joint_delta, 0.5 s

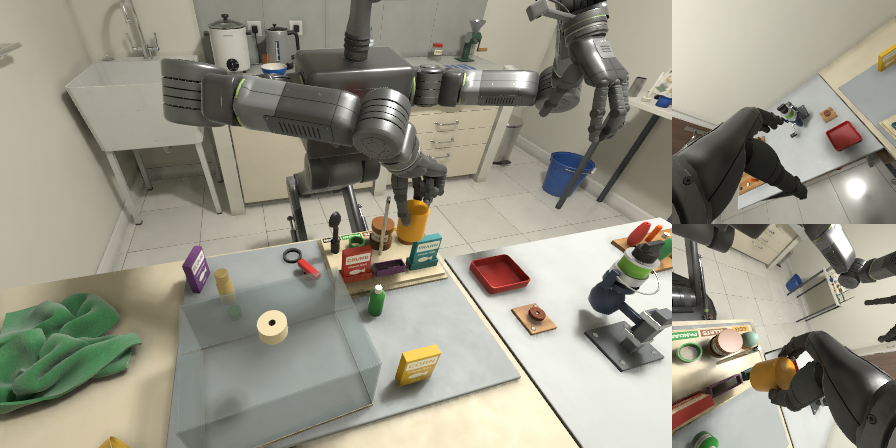R joints 120 31 -103 90 -38 65 99, 474 -30 187, 20 14 -97, -56 83 1, 47, tips 15 16 124, 24 77 125, 6 77 125, -10 42 56, -22 42 51. L joints 104 54 -47 109 77 -111 46, 466 274 326, 0 0 -100, -100 0 0, 96, tips 15 12 123, 21 -106 124, 4 -106 125, -13 -107 122, -28 -104 102. Torso joints 204. Base. Camera 886 -328 550, -73 25 -64, 31 95 2

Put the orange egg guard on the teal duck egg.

R451437531574499510419485t501526494i499487498m500486497r500500500l501499500 L500499500500500500500500 B500500500
